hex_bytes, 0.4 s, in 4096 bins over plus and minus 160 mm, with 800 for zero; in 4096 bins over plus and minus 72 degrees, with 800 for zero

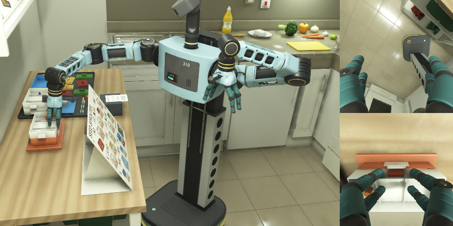R -491 834 1380, -12 99 -2, 18 0 -98, 46, tips 19 -30 131, 19 31 131, -19 30 131, -19 -30 131. L 221 602 1175, 0 100 0, -71 0 70, 112, tips 19 66 131, 19 -66 131, -19 -66 131, -19 66 131. Base. Camera 927, 2 49 87, 100 -4 0

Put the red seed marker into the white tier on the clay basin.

7E172C6507FF8007F9ADB8008497FA8007887ED8007977EA80086D7EF800800800800800800000800800800800800800800800800800800800800800800
